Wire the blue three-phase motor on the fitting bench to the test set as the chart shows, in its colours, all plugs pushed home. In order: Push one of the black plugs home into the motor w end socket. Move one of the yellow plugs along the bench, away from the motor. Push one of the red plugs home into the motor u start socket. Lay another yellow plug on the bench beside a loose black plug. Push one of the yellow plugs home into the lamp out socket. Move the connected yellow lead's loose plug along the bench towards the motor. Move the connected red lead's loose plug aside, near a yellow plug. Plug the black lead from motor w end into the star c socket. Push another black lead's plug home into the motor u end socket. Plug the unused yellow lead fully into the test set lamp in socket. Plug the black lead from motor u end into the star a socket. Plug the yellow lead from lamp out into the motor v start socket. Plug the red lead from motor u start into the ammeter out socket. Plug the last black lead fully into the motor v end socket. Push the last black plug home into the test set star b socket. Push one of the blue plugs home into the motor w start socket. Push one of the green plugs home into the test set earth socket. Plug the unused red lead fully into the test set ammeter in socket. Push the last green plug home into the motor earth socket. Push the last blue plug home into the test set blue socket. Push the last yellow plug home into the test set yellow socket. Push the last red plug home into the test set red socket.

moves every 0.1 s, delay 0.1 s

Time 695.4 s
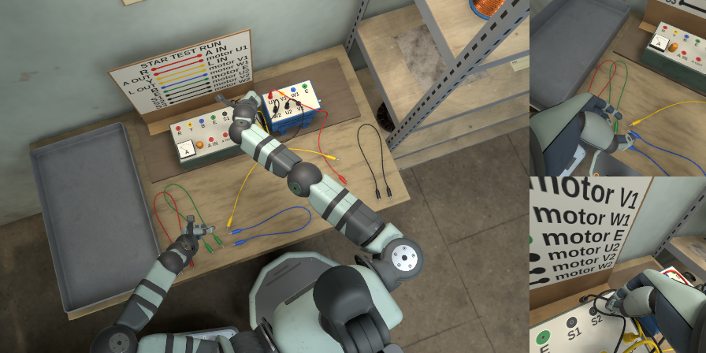C577 R480822386459590516563515576000t513534605i514543605m505538553r492536547e526761307 L455815283567565535573435481018t512482604i513439605m506464562r492466555e425722210

hold
hold
hold
hold
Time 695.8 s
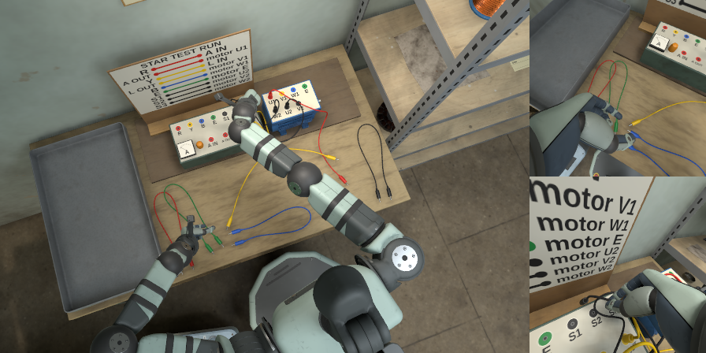C577 R480820387459590516563515576000t513534605i514543605m505538553r492536547e526760307 L455815283567565535573435481018t512482604i513439605m506464562r492466555e425722211

hold
hold
R503499498
R504499497
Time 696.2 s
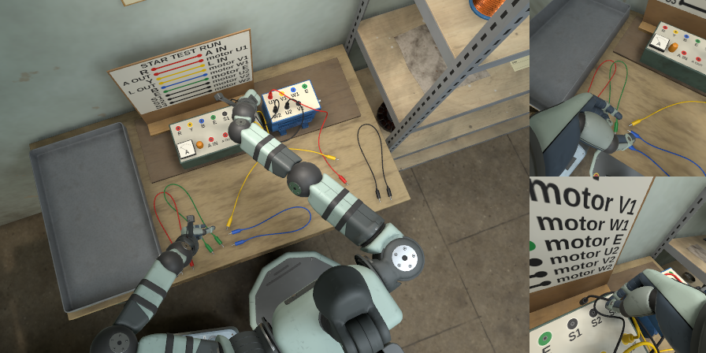C577 R480820387459590516563515576000t513534605i514543605m505538553r492536547e526760307 L455815283567565535573435481018t512482604i513439605m506464562r492466555e425722211

hold
hold
R500491497
R497481497
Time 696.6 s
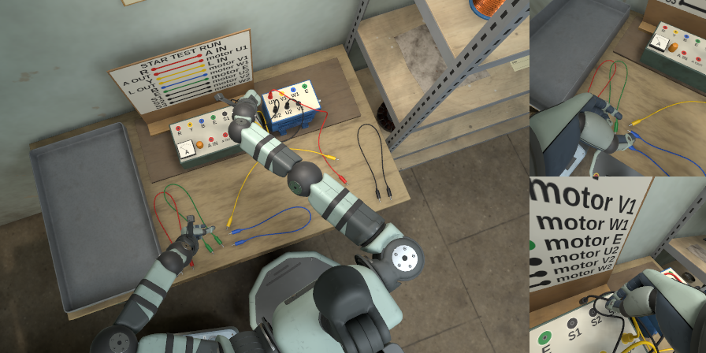C577 R480820387459590516563515576000t513534605i514543605m505538553r492536547e526760307 L455815283567565535573435481018t512482604i513439605m506464562r492466555e425722211

R493473493501495499500e500477500
R491467489501490498500e506460506
R491466482501485498500
R492470476502482497500
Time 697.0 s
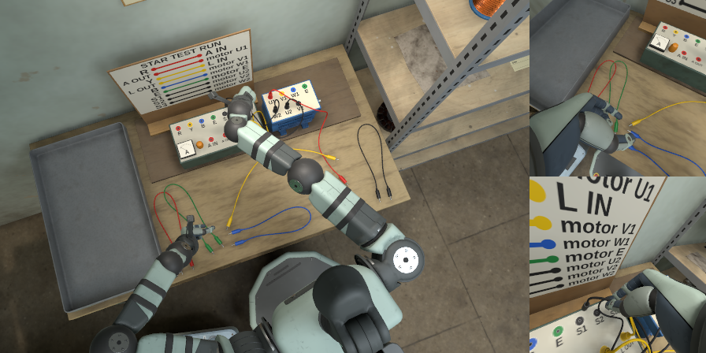C577 R475809384459590514557513581000t513534605i514543605m505538553r492536547e526749307 L455815283567565535573435481018t512482604i513439605m506464562r492466555e425722211

R496474470502481497500
R500481465502481497500
R503486462502481497500
R506490461501481497500
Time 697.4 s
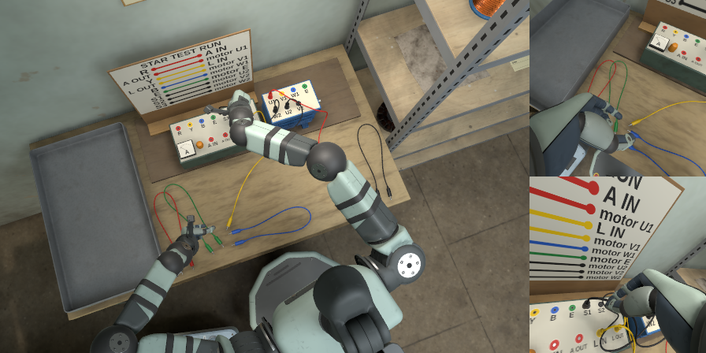C577 R472798372460592506533508594000t513534605i514543605m505538553r492536547e537728310 L455815283567565535573435481018t512482604i513439605m506464562r492466555e425722211

R510494462501481497500
R514498462502482497500
R516501463502482497500
R517503464501481497500
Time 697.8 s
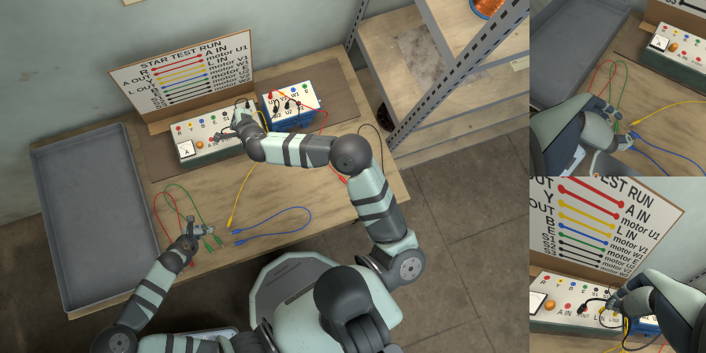C577 R476795355464593499506504600000t513534605i514543605m505538553r492536547e548716310 L455815283567565535573435481018t512482604i513439605m506464562r492466555e425722210

R519506465501481497500
R521509466502481497500
R522511468502482497500
R523513471502482497500
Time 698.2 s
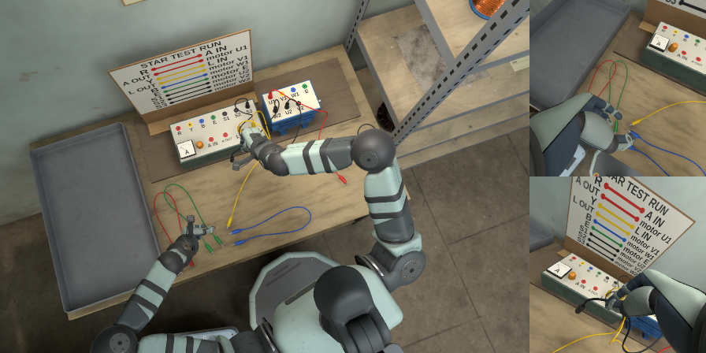C577 R483798340470595492477501597000t513534605i514543605m505538553r492536547e559710311 L455815283567565535573435481018t512482604i513439605m506464562r492466555e425722211

R524515472502482497500e523504511
R524517473501481498500e523508512
R524520476501481497500e521510512
R524522479502482497500
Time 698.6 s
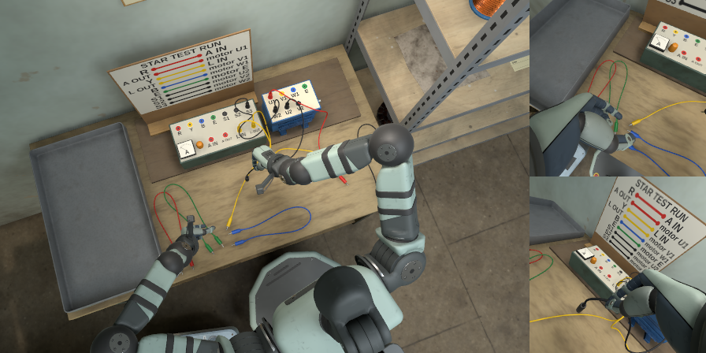C577 R493805327476596487451500587000t513534605i514543605m505538553r492536547e568711314 L455815283567565535573435481018t512482604i513439605m506464562r492466555e425722211

R521523482502483498500
R518522487501485498500
R513519491501488498500
R509515495501492499500
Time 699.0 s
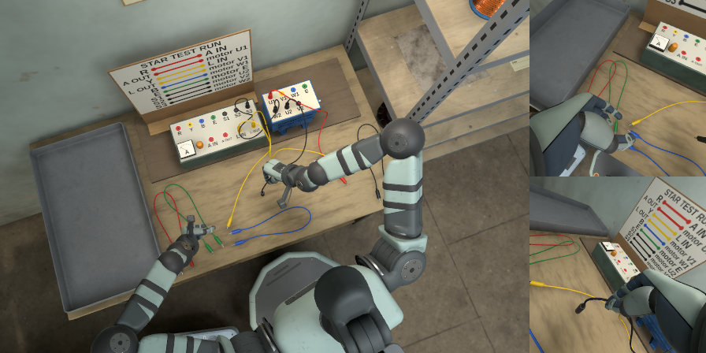C577 R503815319484597485431500572000t513534605i514543605m505538553r492536547e576717320 L455815283567565535573435481018t512482604i513439605m506464562r492466555e425722211

R505508497500496499500
hold
hold
R500499500
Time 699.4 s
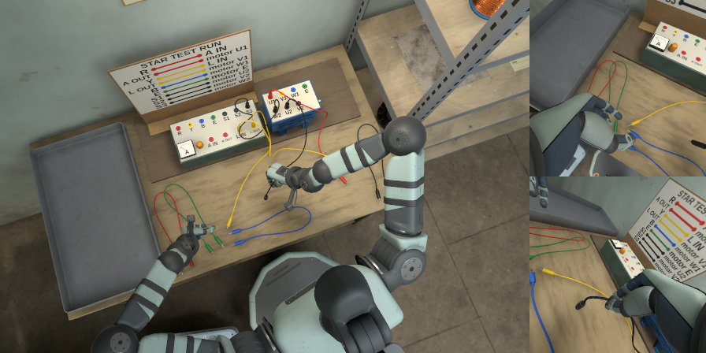C577 R505819318486598484425500566000t513534605i514543605m505538553r492536547e578720322 L455815283567565535573435481018t512482604i513439605m506464562r492466555e425722211

hold
hold
hold
hold
hold
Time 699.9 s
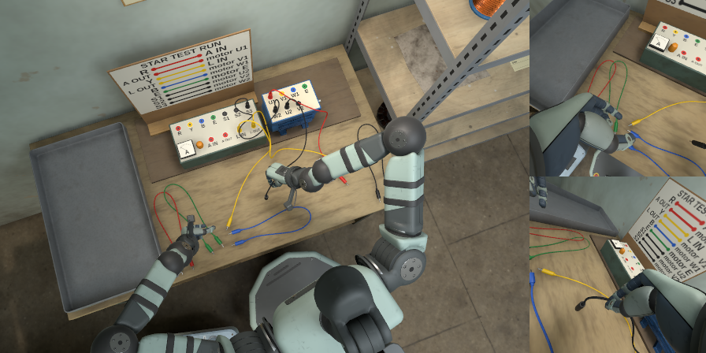C577 R505819318486598484425500567000t513534605i514543605m505538553r492536547e578720322 L455815283567565535573435481018t512482604i513439605m506464562r492466555e425722211

R499499500
hold
hold
R500500499
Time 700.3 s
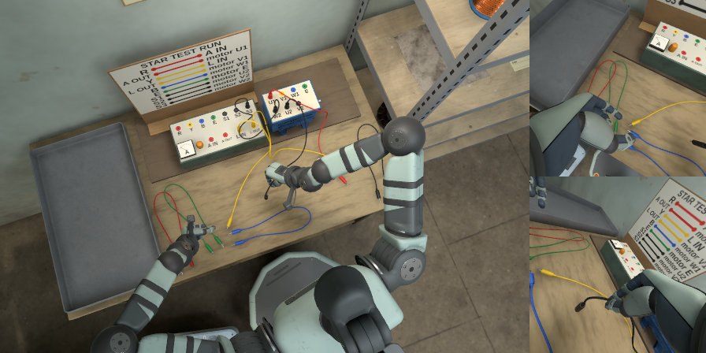C577 R504819318486598484425500567000t513534605i514543605m505538553r492536547e577720322 L455815283567565535573435481018t512482604i513439605m506464562r492466555e425722211

hold
hold
hold
R501505500
R502511502
